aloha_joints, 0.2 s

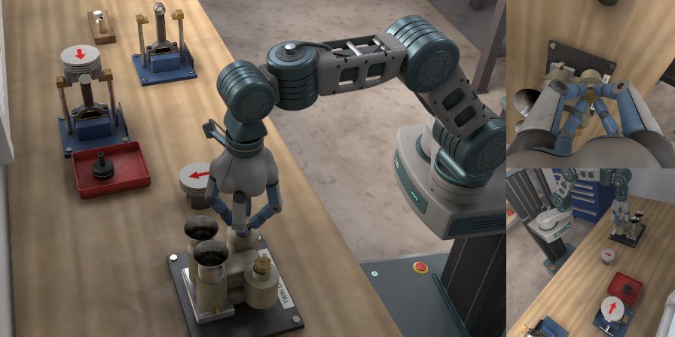R joints -66 56 32 67 -1 81 -151, 577 234 130, 0 0 -100, -95 31 0, 20, tips 0 -19 157, 20 0 157, 0 20 157, -19 0 158. Torso joints 537. Camera 712 950 875, -16 -74 -65, -98 18 3
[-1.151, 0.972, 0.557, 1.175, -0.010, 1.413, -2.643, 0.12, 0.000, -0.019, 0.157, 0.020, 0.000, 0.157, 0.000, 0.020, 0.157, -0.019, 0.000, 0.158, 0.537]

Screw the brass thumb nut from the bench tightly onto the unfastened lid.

[-1.151, 0.973, 0.556, 1.176, -0.010, 1.413, -2.643, 0.02, 0.000, 0.006, 0.141, -0.017, 0.000, 0.131, 0.000, -0.016, 0.132, 0.018, 0.000, 0.131, 0.537]
